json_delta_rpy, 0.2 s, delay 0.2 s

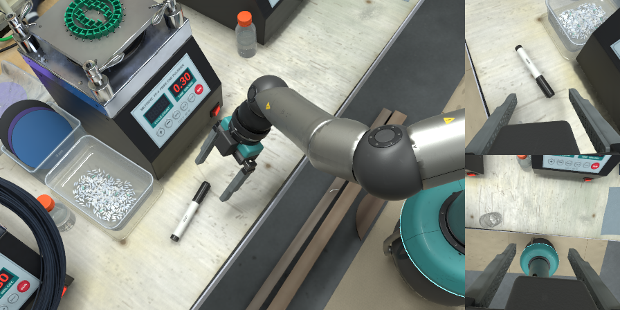R 462 14 312, 0 0 -100, 0 -100 0, 80. L 502 419 69, 27 47 -84, 93 -36 10, 80. Camera 179 677 921, 33 -33 -88, -80 -59 -8

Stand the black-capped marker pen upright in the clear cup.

{"left": {"position": {"x": -0.2, "y": 0.1, "z": 0.7}, "rotation": {"roll": 0.3, "pitch": -0.2, "yaw": 0.1}}}
